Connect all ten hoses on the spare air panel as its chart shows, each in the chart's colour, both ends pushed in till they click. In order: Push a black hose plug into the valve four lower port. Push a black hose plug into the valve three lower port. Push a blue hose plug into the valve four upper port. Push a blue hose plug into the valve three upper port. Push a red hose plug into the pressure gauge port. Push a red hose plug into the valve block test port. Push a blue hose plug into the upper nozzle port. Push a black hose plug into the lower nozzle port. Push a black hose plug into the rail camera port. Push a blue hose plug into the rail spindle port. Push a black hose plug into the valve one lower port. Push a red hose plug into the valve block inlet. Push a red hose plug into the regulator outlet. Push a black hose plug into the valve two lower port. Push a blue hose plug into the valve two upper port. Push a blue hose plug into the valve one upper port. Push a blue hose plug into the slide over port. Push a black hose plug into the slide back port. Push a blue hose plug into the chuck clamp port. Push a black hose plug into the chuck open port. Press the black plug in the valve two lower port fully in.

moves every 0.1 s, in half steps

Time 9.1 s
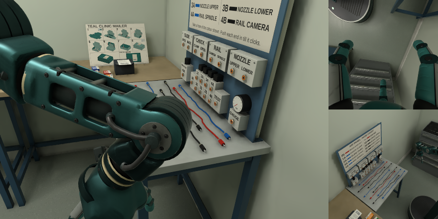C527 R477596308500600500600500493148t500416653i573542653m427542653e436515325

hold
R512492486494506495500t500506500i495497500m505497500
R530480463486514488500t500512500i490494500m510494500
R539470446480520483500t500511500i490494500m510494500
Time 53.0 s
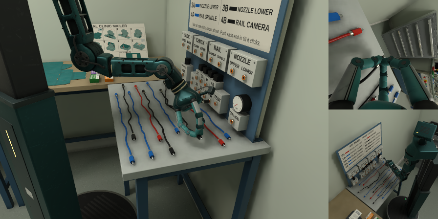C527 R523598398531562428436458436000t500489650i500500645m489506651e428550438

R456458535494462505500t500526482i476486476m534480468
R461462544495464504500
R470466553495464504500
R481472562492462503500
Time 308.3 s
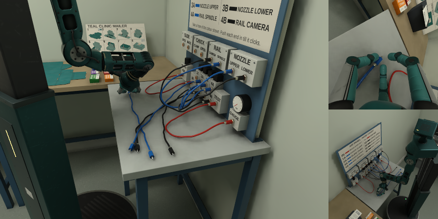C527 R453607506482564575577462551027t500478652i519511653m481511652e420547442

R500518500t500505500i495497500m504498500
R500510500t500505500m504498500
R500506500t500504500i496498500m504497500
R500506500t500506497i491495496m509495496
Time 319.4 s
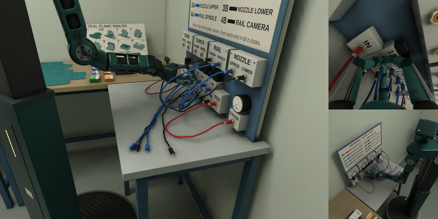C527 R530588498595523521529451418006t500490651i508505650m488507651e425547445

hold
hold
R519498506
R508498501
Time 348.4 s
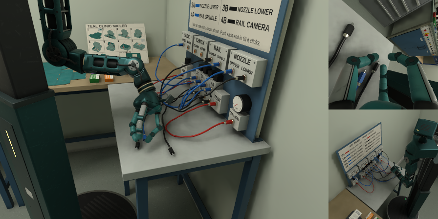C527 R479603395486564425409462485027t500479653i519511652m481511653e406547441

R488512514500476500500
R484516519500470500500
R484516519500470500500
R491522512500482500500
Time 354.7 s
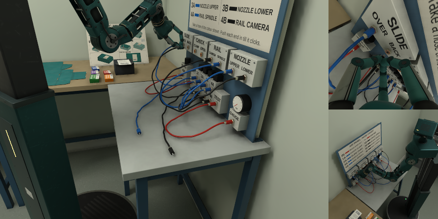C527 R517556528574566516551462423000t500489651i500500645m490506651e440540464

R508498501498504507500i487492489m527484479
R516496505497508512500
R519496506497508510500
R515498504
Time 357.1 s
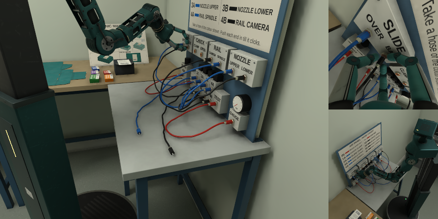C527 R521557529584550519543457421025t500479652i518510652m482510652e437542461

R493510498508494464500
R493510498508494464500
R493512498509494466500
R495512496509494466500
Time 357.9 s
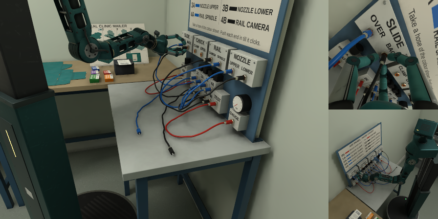C527 R520559528595514527530450419025t500479652i518510652m482511652e425546450

Rt500502500i498499500m502499500
Rt500504500i496498500m504497500
Rt500504500
Rt500504500i496498500m505497500
Rt500504500i496498500m505497500
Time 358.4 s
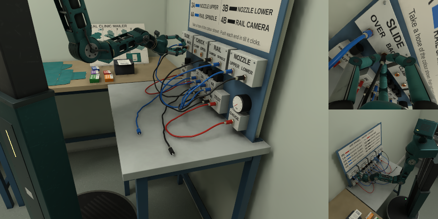C527 R520559528595514527531451419016t500483652i514508652m486508653e425546450

Rt500504500i496498500m505497500
Rt500505500i496498500m505497500
Rt500499500i496498500m500500499
Rt500507496i491495495m510494494
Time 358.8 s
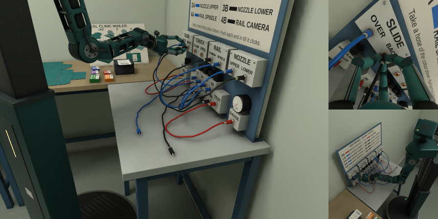C527 R519559528595514527530451419011t500485653i511506653m488507653e425546450

Rt500520488i477487482m526485481
Rt500525485i472484477m531482476
hold
Rt500523486m529483477
hold
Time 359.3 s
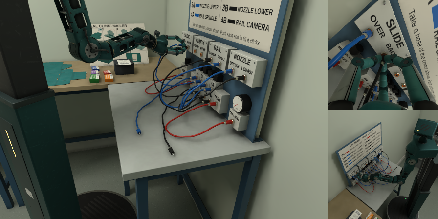C527 R520559528595514527530451419007t500487652i509505651m490506652e425546450

hold
R501498502498502507500
R504496502495504514500
R510496503
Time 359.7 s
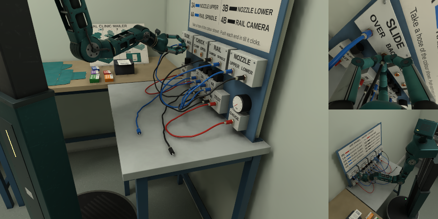C527 R520559528595519526532451419006t500487652i509505651m490506652e426546451

R515498504t500526483i470483474m532481472
R524500505t500528481i467481470m535479468
R530500507t500531478i465480466m538478463
R534500509m537478464
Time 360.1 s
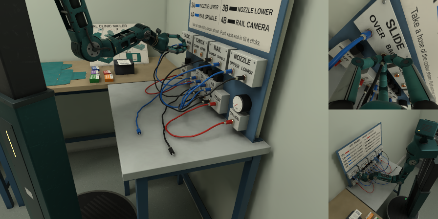C527 R521558529595520526532451419006t500488651i509505651m490506652e427546452

R537500510i465480466
hold
R529500508500500500500
R530500507
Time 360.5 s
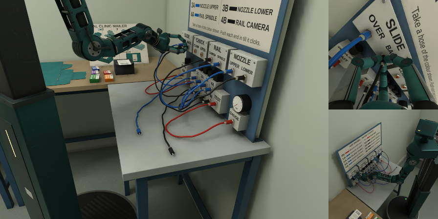C527 R522559529594521526533451419006t500488651i509505650m490506651e428545453

R528500507
R518500504
R508500501
R500500500
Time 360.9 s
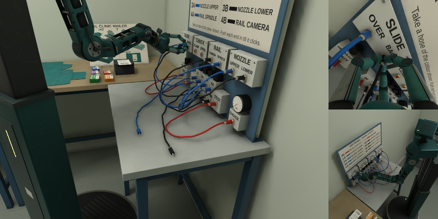C527 R522559529594520526533451419006t500488651i509505650m490506652e428545453

R495500496
R495500496
R495500496t500526483i469482473m533481471
Rt500525484i470483475m532482473
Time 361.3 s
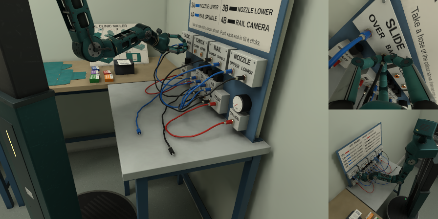C527 R521559529595520526532451419006t500488651i509505651m490506652e427546452

R494500499t500528481i467481470m535480468
Rt500531478i464479465m538478463
R495500496
hold
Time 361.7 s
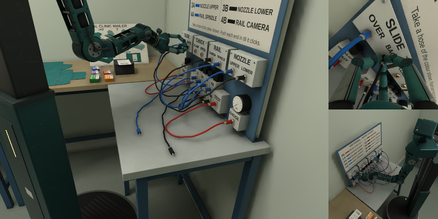C527 R521558529595520526532451419006t500488651i509505651m490506652e427546452

Rt500524485i471483476m531482475
R496500498t500509496i489494494m512493494
R499500498t500499500i501500500m499500500
R500500500t500499500
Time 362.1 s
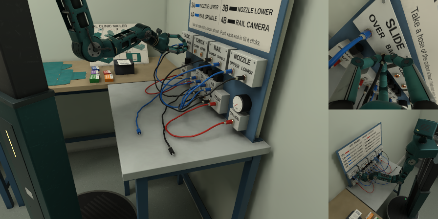C527 R521558528595520526532451419010t500486652i511506652m489507653e427546452

Rt500499499i501500499m499501499
Rt500499499i501501499m499501499
R497500500t500495500i505503500m494503500
R482494493t500492501i509505501m492505500
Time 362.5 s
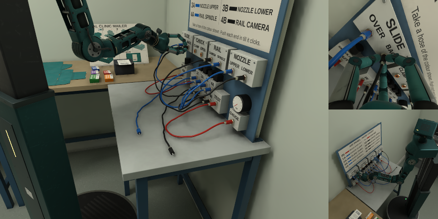C527 R521559528595520525532451419018t500482652i514508651m485509652e427546452

R463484488t500494501i507504501m494504500
R444470485
R433460480500502500500
R430448477500514503500
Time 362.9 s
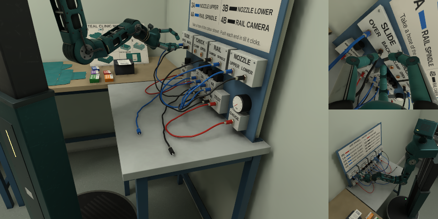C527 R509552525595521524532451419029t500478652i520511652m480511652e421547447

R436444471500526507500
R444452455502536509500m501500500
R452470439502538509500
R461490424502538509500
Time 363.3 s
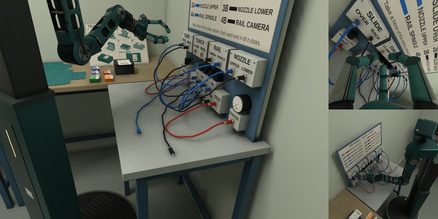C527 R497544514596527502515453413028t500478652i520511652m481511652e418547444

R470504417502540509500
R478518414500540510500
R482526413501538512500
R485530414501538512500
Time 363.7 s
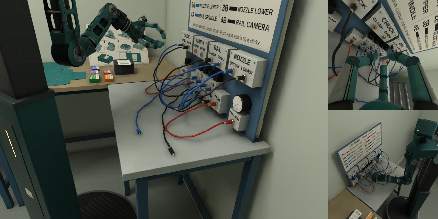C527 R492548495591534477494454411028t500478652i520511652m481511652e415547439

R488532417500538510500
R490536417500538510500
R491540414501538512500
R492542416502538513500
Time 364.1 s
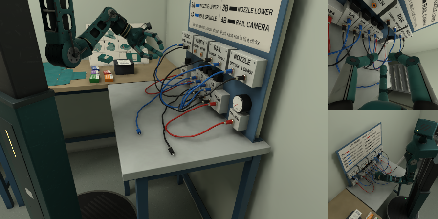C527 R490556477579541454474454415028t500478652i520511652m481511652e412547434

R493544418503536510500
R495548416503536510500
R495552416504536512500
R496554418506536511500
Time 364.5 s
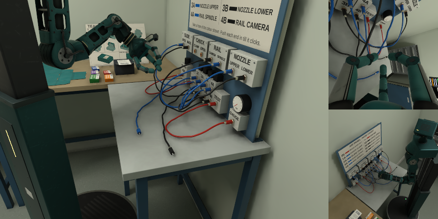C527 R488566459560549437457453423028t500478652i520511652m481511652e409546430

R499556418507536510500
R499558418509536508500
R499560418510536507500
R494564419509536506500
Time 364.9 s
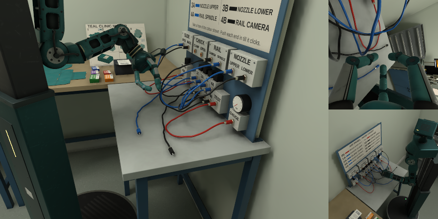C527 R487579441539556427440455434028t500478652i520511652m481511652e404546430

R491566422511536504500
R486566425511534502500
R481564432513534500500
R474560442512536499500
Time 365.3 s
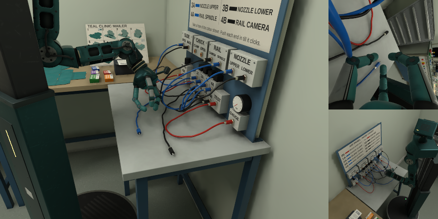C527 R483593426519563425425459447028t500478652i520511652m481511652e400545433

R470554453512536499500
R471546464510530497500
R474536475508524497500
R483522488503516498500
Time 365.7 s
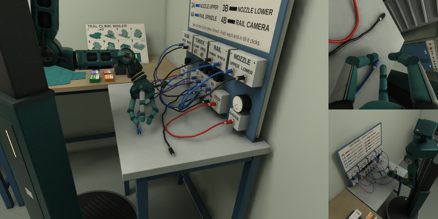C527 R477602419504568427415463462028t500478652i520511652m481511652e398545435

R492510496502508499500
hold
hold
hold
hold
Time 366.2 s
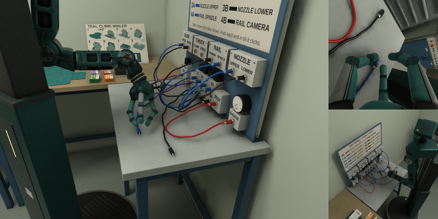C527 R477603419503568427414464463028t500478652i520511652m481511652e398545435

R488512501500498500500
R478526501500496500500
R483530500
R493526500t500503500i498499500m502499500
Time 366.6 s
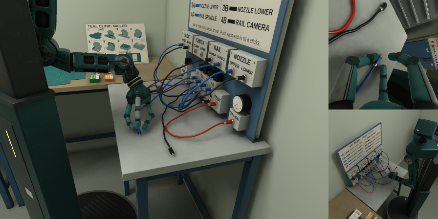C527 R474607419504568427415464462028t500478652i520511652m481511652e396545434

R500520500t500505500i493496500m506496500
R500512500t500505500i492495500m504498500
R500506500t500505500i496498500m504498500
R500504500t500505500i497498500m504498500
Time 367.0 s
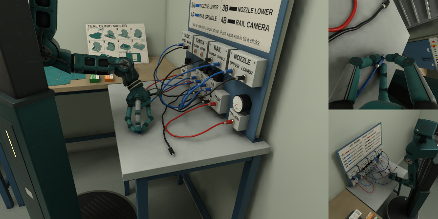C527 R474610419504568427415464462015t500484652i513508652m486508652e397545434

R500506500t500504498i494497497m506497497
Rt500512493i484491490m516491490
Rt500519489i476486483m525486482
R500504500t500517490i483490487m522487484
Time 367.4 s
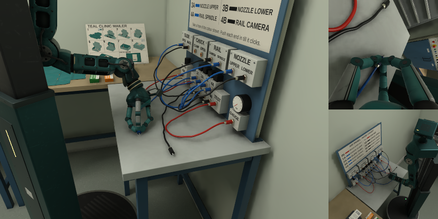C527 R474610419504568427415464462001t500488650i502501646m490506650e397545434

Ri488493491m520488486
R498506501501500502500t500516491m521488486
Rt500517490i488493491m522487484
R500502500i487492490
R500498500t500518489m523486483
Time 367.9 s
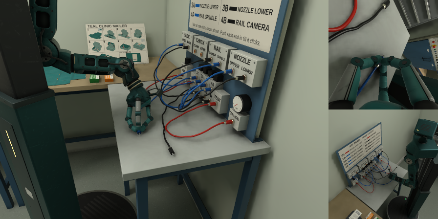C527 R474610419504568427415463461000t500488650i501501645m490506650e397545434

R498494501t500519488i486492489m524486481
Ri484491487m525485481
R500500500t500518489i485491488m524485481
R500508500
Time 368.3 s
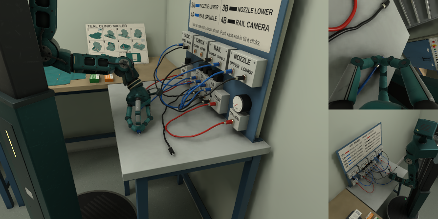C527 R474609419504568427415463461000t500489650i500500645m490506650e396545434

R502512499
R500512500
R500514500t500521486i482490484m528484477
Rt500523484i480488481m530483474
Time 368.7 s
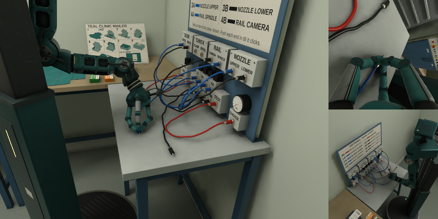C527 R474610419504567426415463462000t500489650i501500645m490506650e397545434

Ri479488481m531482473
R500514500t500524484i478488480m531482472
Rt500524483i478487479m532482471
Rt500525483i477487478m533481470
hold
Rt500526482i476486477m533481469
R500510500
R500502500
R501492502
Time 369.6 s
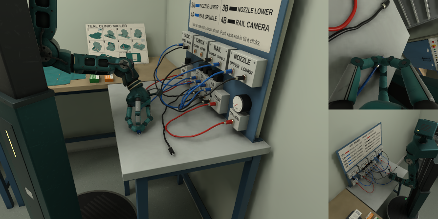C527 R474610419504568427415463462000t500489649i501500645m490506650e397545434

R503474510499494506500
R505454524495484514500t500524484i479488480m531482472
R509440538494474519500t500519489i484491487m526485480
R515434554493472520500t500519488m526485479
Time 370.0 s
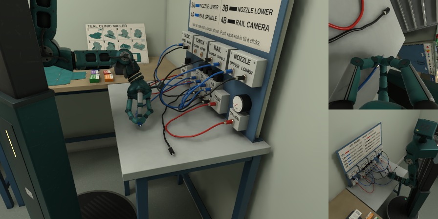C527 R475601423506567426423456454000t500489649i500500645m490506650e397545433

R519434568493470520500t500522486i481489483m529483475
R520436577492470519500t500525483i478487479m532481471
R520438580494468515500t500526481i477487476m534481468
R517440582496468511500t500526482i477487477
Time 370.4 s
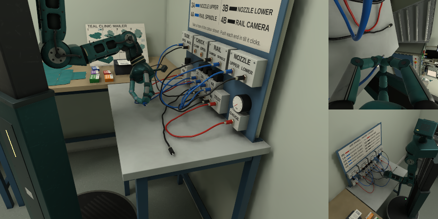C527 R479588438515564424441445441000t500489649i500500645m490506650e406546433

R511440584499466506500
R506442585502466503500
R502444583506466501500
R500448583507466500500
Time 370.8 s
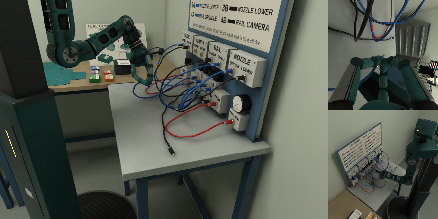C527 R481576456532565431459444428000t500489649i500500645m490506650e412547437

R496452581510466500500
R494454579512466499500
R498456577513466498500
R504458575513466498500
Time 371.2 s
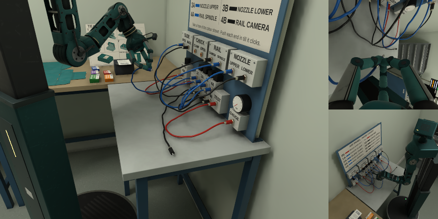C527 R480566473548569447478450416000t500489649i500500645m490506650e416547441

R517458572513466498500
R532460569514466499500t500521486i482489483m529483475
R552468559513466500500t500517490i486492489m524486481
R568474547512466499500
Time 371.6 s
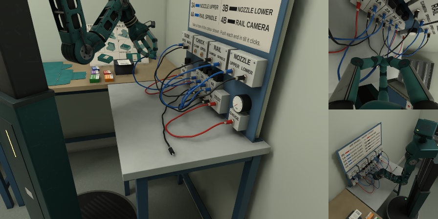C527 R487558488560573467500459409000t500489649i500500645m490506650e421547447

R580480540510464497500i486492488
R586484538509464498500
R588486537506464498500t500519488i484491486m526485479
R585490536505462496500t500522486i481489483m529483475
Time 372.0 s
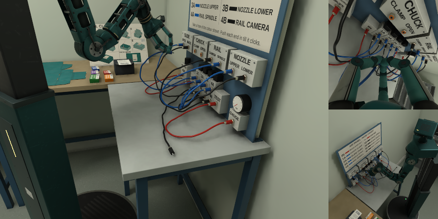C527 R505554497567574487523464409000t500489650i500500645m490506650e430545453

R576498535505462496500t500525483i478487479m532481471
R568506534504464495500t500526481i477487476m533481468
R556510528502468496500i477487477
R546510518500476497500t500526482
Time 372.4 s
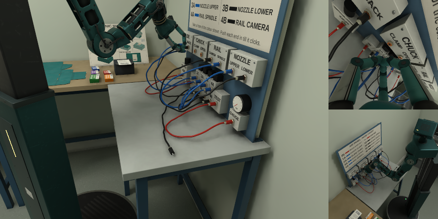C527 R519555504570572506544465417000t500489649i500500645m490506650e440542456

R533506510500486497500
R516504505t500522486i482489483m529483475
Rt500518490i486492489m524486481
Ri486492488
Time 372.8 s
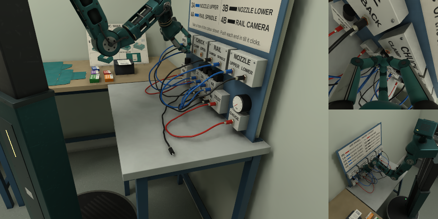C527 R524556506570571511549464420000t500489650i500500645m490506650e442541456

Rt500518489
hold
hold
R510498503498506501500
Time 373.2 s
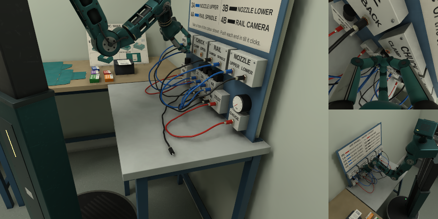C527 R524556506570571511548464420000t500489650i500500645m490506650e442541456

R518496507500512503500
R518496507500510503500
R515498504
R512498503500502500500
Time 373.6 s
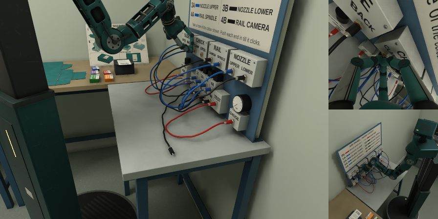C527 R527555507569572506544465418000t500489650i500500645m490506650e445540459

R511498502
R515498504t500521487i483490485m528484477
R519498506t500524484i480488481m531482473
R516500505t500526481i477487477m534481468
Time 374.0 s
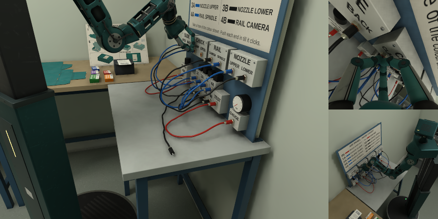C527 R528555507569572506544465417000t500489650i500500645m490506651e447539459

hold
hold
R510500503t500523484i481489481m531482472
R507500502t500511493i494497494m517490487
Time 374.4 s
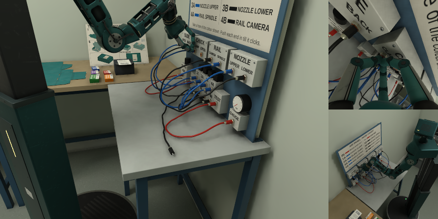C527 R528555507569572506544465417000t500489649i500500645m490506650e447539459

Rt500496501i512507505m499500499
Rt500490503i519511508m492505502
R503500500t500489504m491505503
R497502500500498497500i512507505
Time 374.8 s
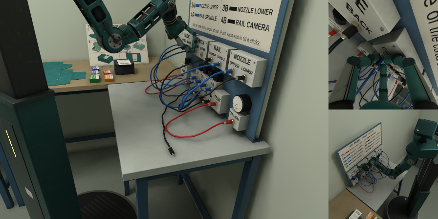C527 R528555507569572506544465417019t500479653i510506649m483510652e447539459

R497504500504496485500t500498501i512507505m497502501
R497508500507492472500i512507504
R495510496506490465500t500501499i511507503
R495510496507490462500i509505502m501500499
